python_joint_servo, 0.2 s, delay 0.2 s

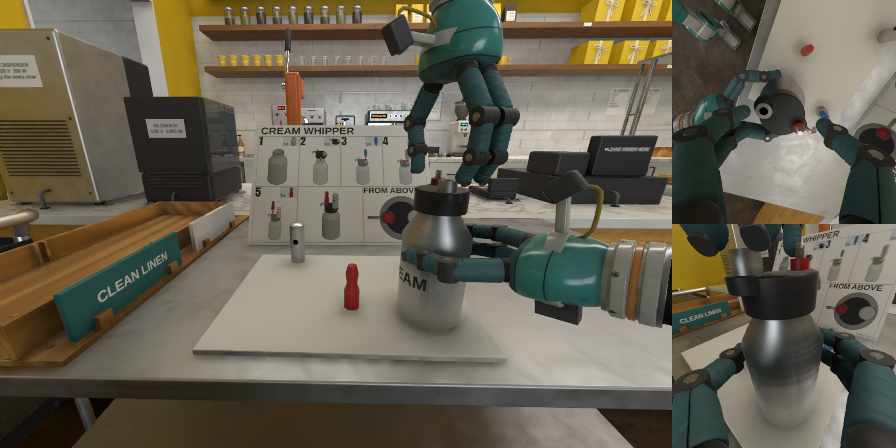R joints 67 49 -75 103 118 9 40, 518 54 102, 45 88 -15, 89 -45 0, 71, tips 0 -45 145, 12 43 146, -12 43 146. L joints 119 42 -94 79 -66 82 102, 520 60 200, 0 0 -100, 71 70 0, 72, tips 0 45 145, 12 -45 147, -12 -44 147. Torso joints 469. Base. Head 25 17. Camera 192 40 224, 87 40 -29, 42 -91 0
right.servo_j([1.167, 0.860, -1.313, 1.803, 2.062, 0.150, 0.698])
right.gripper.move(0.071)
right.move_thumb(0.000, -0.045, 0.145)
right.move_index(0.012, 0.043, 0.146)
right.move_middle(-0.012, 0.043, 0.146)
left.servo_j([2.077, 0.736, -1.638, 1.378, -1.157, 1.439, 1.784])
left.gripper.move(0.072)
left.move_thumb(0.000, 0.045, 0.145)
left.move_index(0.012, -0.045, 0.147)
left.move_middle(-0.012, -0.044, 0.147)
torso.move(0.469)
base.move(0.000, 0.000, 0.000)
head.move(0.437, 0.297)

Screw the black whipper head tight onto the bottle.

right.servo_j([1.166, 0.860, -1.310, 1.803, 2.060, 0.147, 0.700])
right.gripper.move(0.057)
right.move_thumb(0.000, -0.005, 0.134)
right.move_index(0.012, 0.010, 0.139)
right.move_middle(-0.012, 0.010, 0.139)
left.servo_j([2.108, 0.731, -1.737, 1.399, -1.109, 1.351, 2.607])
left.move_thumb(0.000, 0.044, 0.145)
left.move_index(0.012, -0.044, 0.147)
head.move(0.435, 0.297)
